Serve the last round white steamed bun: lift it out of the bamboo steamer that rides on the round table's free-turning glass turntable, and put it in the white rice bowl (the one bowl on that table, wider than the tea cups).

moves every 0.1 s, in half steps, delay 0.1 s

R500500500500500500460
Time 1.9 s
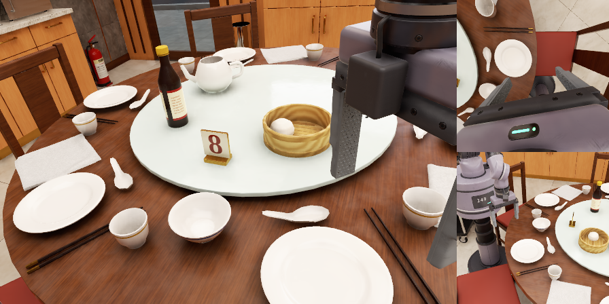C534 R532556299500600500535500406110e479432279

R499502513501498498460
R500504532503496497460
R499508560505492493500
R499510584508488490467
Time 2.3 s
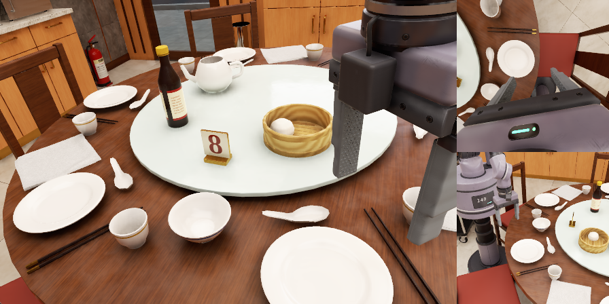C534 R532557303501600501536500407087e479432281

R497512601509486489500
R497514607511484489500
R498514610511484489500
R498512610512484488500
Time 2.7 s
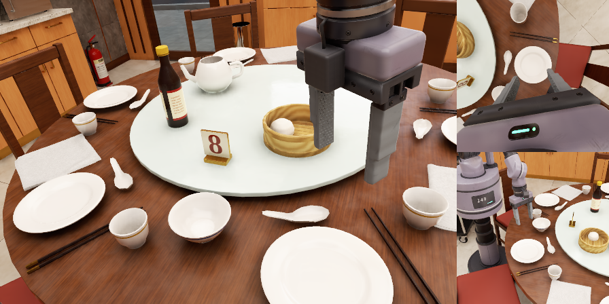C534 R531560326509599508547503412063e477435290

R497512611512484488500
R497512611512484488500
R499514612514484488500
R499512612514482488500
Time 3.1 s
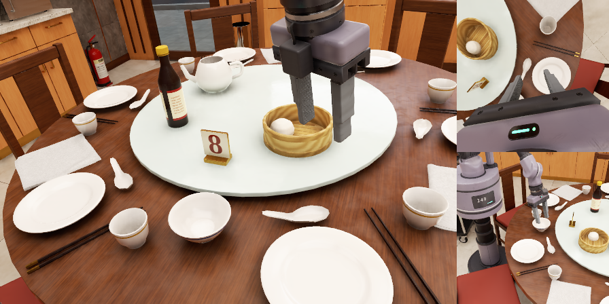C534 R531563350516597516558504418054e475441301

R497512611512482488500
R497512611512484488500
R497512611512484488500
R497512611512484488500
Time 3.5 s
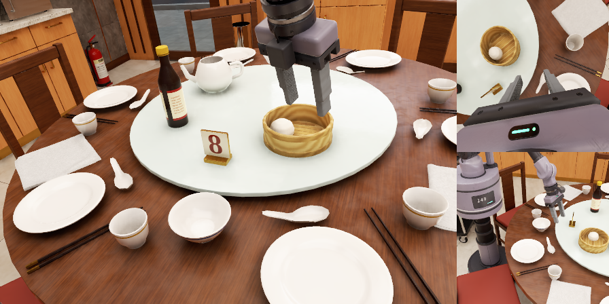C534 R530566375522594525568504427054e474449311

R497512611514484488500
R497512611514484486500
R497510611512484486500
R496510613512484488500
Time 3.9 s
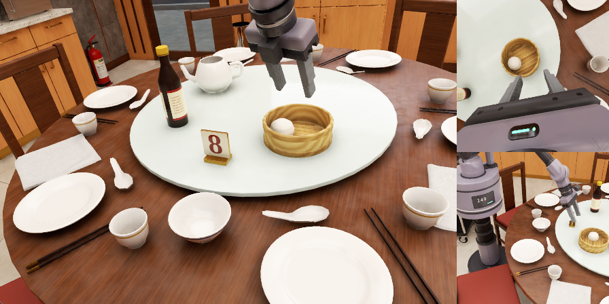C534 R529568399526590535576503436054e472460321

R496512609512484488500
R496512602512484488500
R498508584510486491500
R500506558509490493500
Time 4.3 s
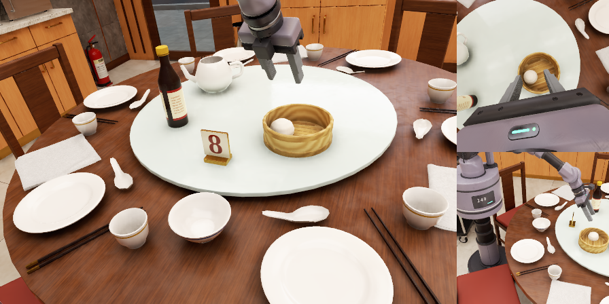C534 R528571421529585544583500445054e469478329

R501502533
R501500513
hold
hold
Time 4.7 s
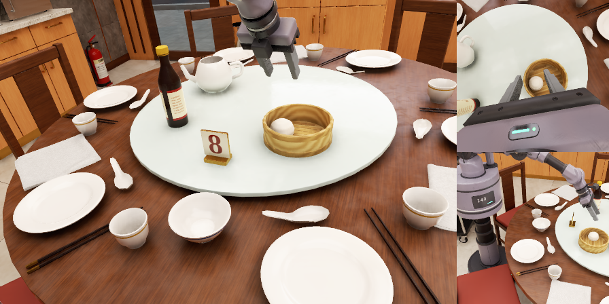C534 R528571427529583547585500447054e468488331

hold
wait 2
R500510500e500510500
R500524500e500526500
R500540500e500540500
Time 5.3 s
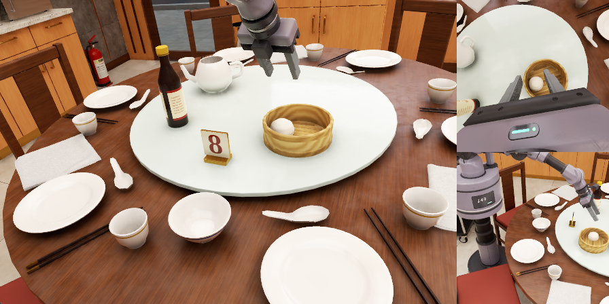C534 R528572427529583548585500447054e468488331

R501550503e500550500
R501536503e500538500
R500530500e501528498
R499538497e500534500
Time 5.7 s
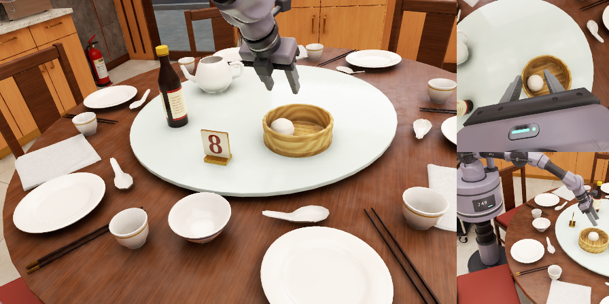C534 R528581428529583548585500447054e468497332

R500534500e501532498
R500534500e500534500
R500540500e500542500
R500540500e500540500
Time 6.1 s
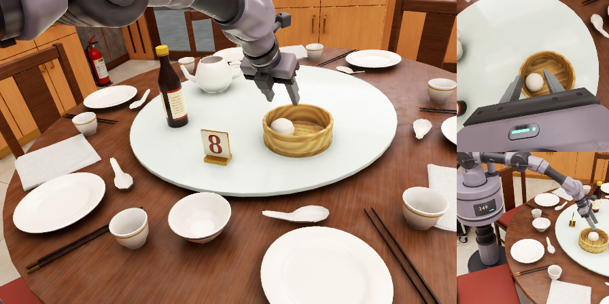C534 R528589427529583548585500447054e468505331

R500530500e500530500
Re500514500
hold
hold
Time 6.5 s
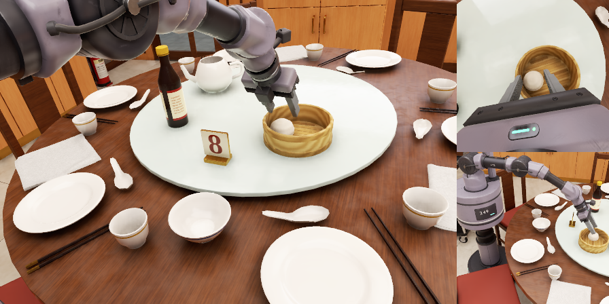C534 R528595427529583548585500447054e468511331

R500502500
hold
R500502500
R500508504503496497500
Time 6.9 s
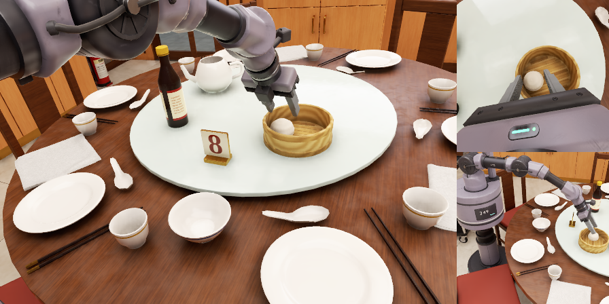C534 R528595427529583548585500447054e468511331

R502514510509492495500
R503520508509492495500
R503528503505494498500
R504528502
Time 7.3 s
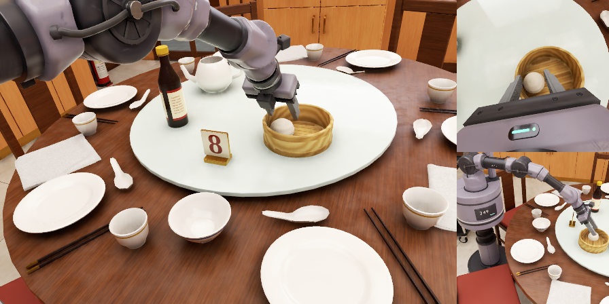C534 R528599429529580553588500452054e469512331

R507526499
R516518494
R524510490
R529504488
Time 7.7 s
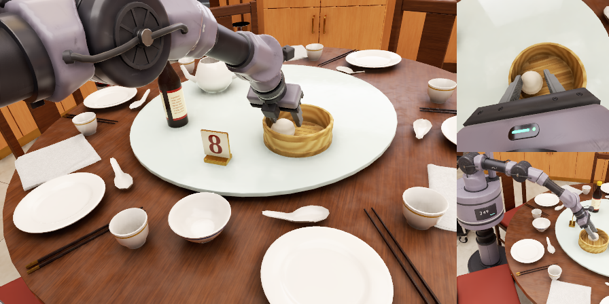C534 R531603428529580553588500452054e470518330

R531504487
R532504485
R527502487501500498522
R514496493501502498500
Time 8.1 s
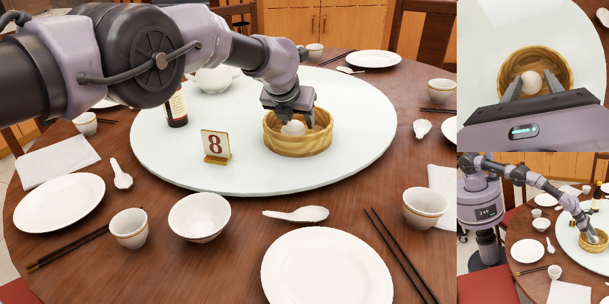C534 R538604425529579554588500452054e473523328

R501488498
R493490501500508500500
R493496501501512498500
R490498502501512498500
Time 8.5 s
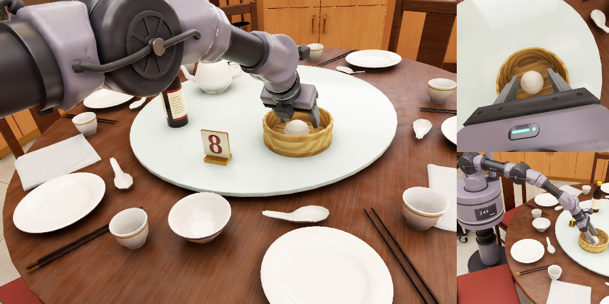C534 R538603425531579553586500450071e473520328

R490498502503510499500
hold
R498500499500502500500
hold
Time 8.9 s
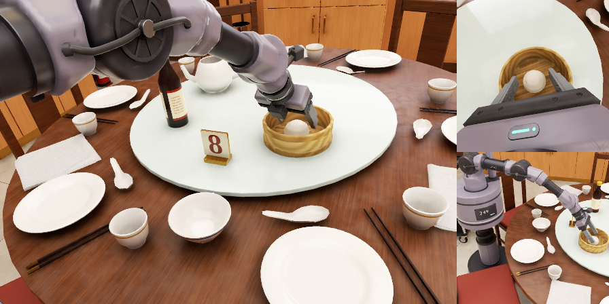C534 R536602425535578552583500444076e471516330

hold
hold
R500510500
R497520501
R497526501
